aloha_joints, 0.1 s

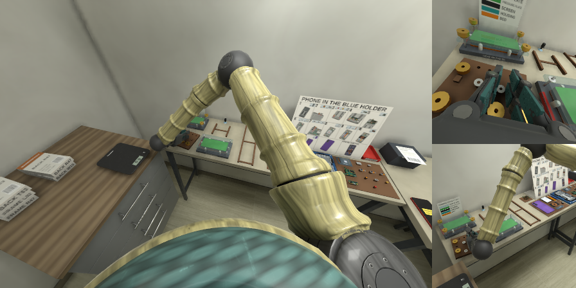R joints 107 6 43 97 58 88 143, 836 -63 48, 63 -61 -47, -70 -71 -1, 18. Torso joints 665. Base. Head -19 46. Camera 126 -27 665, 66 -23 -72, -33 -95 0
[1.874, 0.097, 0.743, 1.691, 1.017, 1.543, 2.503, 0.16, 0.665, 0.000, 0.000, 0.000, -0.331, 0.802]

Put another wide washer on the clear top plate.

[1.875, 0.097, 0.743, 1.690, 1.018, 1.543, 2.502, 0.12, 0.665, 0.000, 0.000, 0.000, -0.329, 0.802]
